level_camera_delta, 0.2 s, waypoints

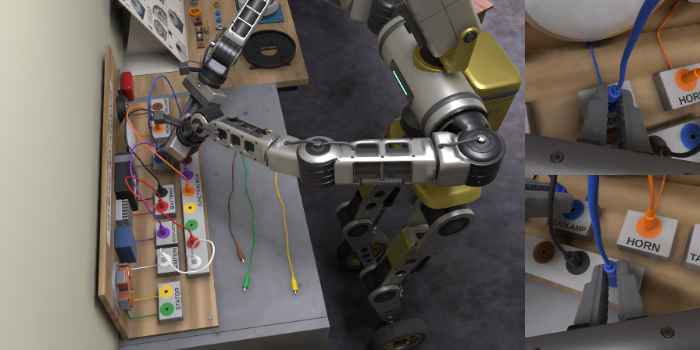R -213 1104 989, -54 74 -40, -60 0 80, 10. L -265 1104 889, -64 74 20, 30 0 95, 10. Base. Camera 1174, -1 81 59, 100 1 0

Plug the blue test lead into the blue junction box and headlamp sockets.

R499507499500500500490 L500506498500500500490
